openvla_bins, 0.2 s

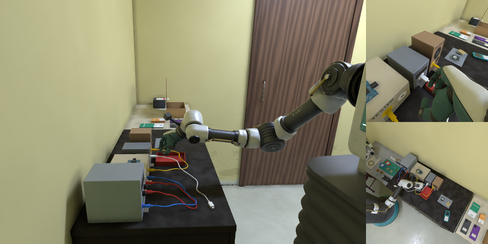R -95 139 1083, -44 90 7, -36 -25 90, 14, tips 17 27 106, 17 68 107, 6 43 74, -10 41 64, -22 39 59. Base. Camera 538, 1 -96 -30

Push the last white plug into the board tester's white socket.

143 133 102 131 88 111 38 128 128 128 128 128 128 128 128 128 128 128 129 128 128 128 128 128 128
